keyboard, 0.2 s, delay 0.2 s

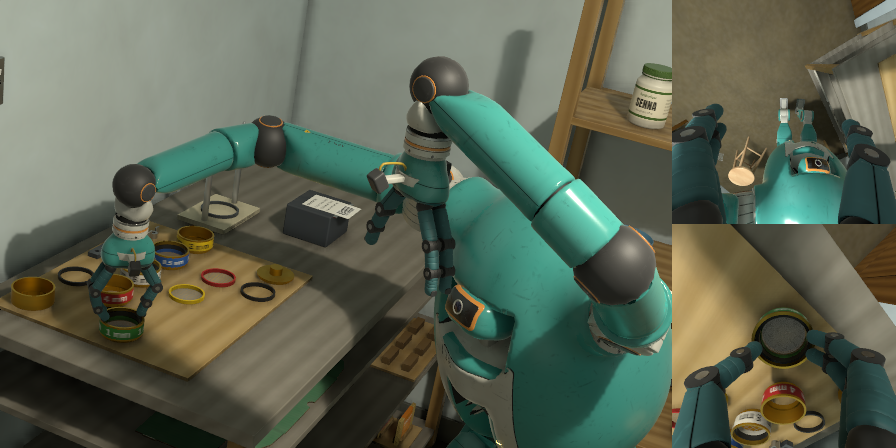R -234 917 1669, -1 100 1, -93 0 -36, 49, tips 0 -33 146, 12 33 146, -12 33 146. L 179 570 1275, 0 100 0, -54 0 84, 126, tips 0 75 145, 12 -74 147, -12 -74 147. Base. Camera 1774, 6 39 92, 99 -15 0

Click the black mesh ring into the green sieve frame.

R> d21 f3 w7 x36 thumb 0 9 -3 index 0 -7 -1 middle 0 -6 -1
